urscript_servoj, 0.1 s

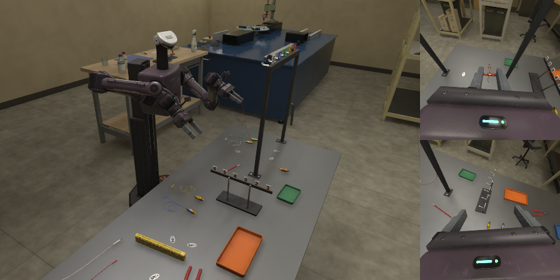R joints 55 132 -45 135 -39 0 -74, 426 -470 338, 77 -16 -61, 2 -96 28, 110. L joints 52 0 -44 111 -18 -97 -123, 557 -77 379, 88 -15 -45, -16 -99 0, 29. Torso joints 663. Base. Camera 799 -1629 979, -22 85 -48, 96 27 3
servoj([0.9627, 2.3122, -0.7836, 2.3518, -0.6888, -0.0004, -1.2959]) # right
rq_move(0) # right
servoj([0.9002, -0.0068, -0.7729, 1.9320, -0.3064, -1.6963, -2.1518]) # left
rq_move(188) # left
set_torso([0.663])
set_base([0.000, 0.000, 0.0000])

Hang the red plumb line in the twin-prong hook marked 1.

servoj([0.9627, 2.3125, -0.7825, 2.3517, -0.6897, 0.0007, -1.2953]) # right
servoj([0.9282, -0.0925, -0.6845, 1.9693, -0.3263, -1.7822, -2.2443]) # left
rq_move(211) # left
set_base([0.000, 0.000, -0.0001])
